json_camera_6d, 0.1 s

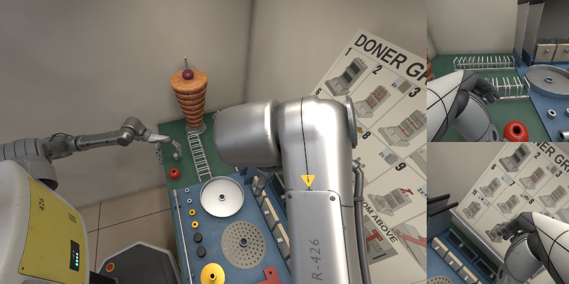R 142 75 442, 4 66 75, 88 -37 28, 104, tips 9 -10 133, 25 112 135, 7 113 135, -11 113 131. L -210 80 1002, 30 91 28, -89 38 -27, 77, tips 11 -4 134, 25 -98 136, 7 -98 136, -12 -98 131. Base. Camera 899, -4 -66 -75
{"right": {"position": [0.142, 0.075, 0.442], "rotation": [-0.465, -0.654, 0.596, 0.884, -0.374, 0.280], "gripper": 0.104, "thumb": [0.009, -0.010, 0.133], "index": [0.025, 0.112, 0.135], "middle": [0.007, 0.113, 0.135], "ring": [-0.011, 0.113, 0.131]}, "left": {"position": [-0.210, 0.080, 1.002], "rotation": [0.353, 0.170, -0.920, -0.886, 0.376, -0.270], "gripper": 0.077, "thumb": [0.011, -0.004, 0.134], "index": [0.025, -0.098, 0.136], "middle": [0.007, -0.098, 0.136], "ring": [-0.012, -0.098, 0.131]}, "base": [0.000, 0.000, 0.000]}

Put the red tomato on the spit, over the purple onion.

{"right": {"position": [0.142, 0.075, 0.442], "rotation": [-0.465, -0.655, 0.595, 0.884, -0.374, 0.280], "gripper": 0.104, "thumb": [0.009, -0.010, 0.133], "index": [0.025, 0.112, 0.135], "middle": [0.007, 0.113, 0.135], "ring": [-0.011, 0.114, 0.131]}, "left": {"position": [-0.215, 0.091, 1.004], "rotation": [0.336, 0.171, -0.926, -0.894, 0.368, -0.256], "gripper": 0.077, "thumb": [0.011, -0.004, 0.134], "index": [0.025, -0.098, 0.136], "middle": [0.007, -0.098, 0.136], "ring": [-0.012, -0.098, 0.131]}, "base": [0.000, 0.000, 0.000]}
